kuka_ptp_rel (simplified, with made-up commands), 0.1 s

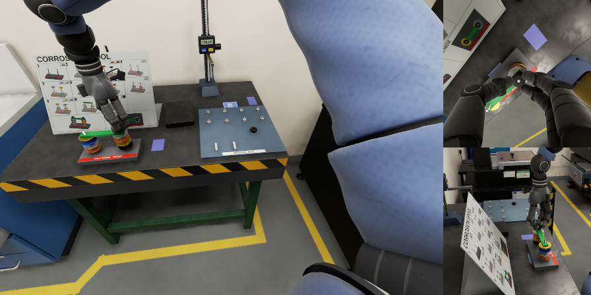R joints 125 7 -120 95 -62 32 -29, 757 91 130, 0 0 -100, -90 -44 0, 15, tips 0 -19 176, 15 19 178, -15 19 177. Torso joints 511. Base. Camera 133 -33 531, 67 -27 -69, -38 -93 0

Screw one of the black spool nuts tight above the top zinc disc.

PTP_REL {A1 -0.64, A2 0.46, A3 1.05, A4 0.05, A5 -0.99, A6 -0.83, A7 10.52}
GRIP(0.5)
